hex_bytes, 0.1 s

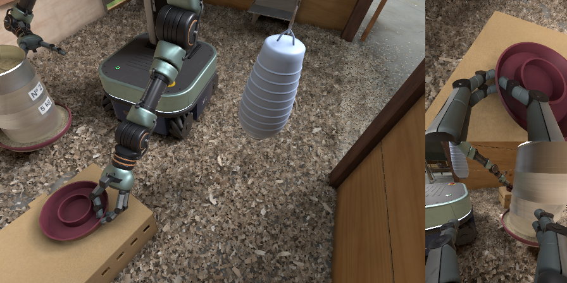R -647 549 873, 68 19 -71, -71 -6 -70, 126, tips 0 -75 146, 12 74 147, -12 74 147. L -260 646 268, -32 67 -66, -93 -10 35, 0, tips 0 13 142, 12 -7 147, -12 -1 139. Camera 825, 4 76 65, 100 -6 0

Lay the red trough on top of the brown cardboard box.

800800800800800800000800800800800800800800800800800800800800800800FFF800800800800800800800800800
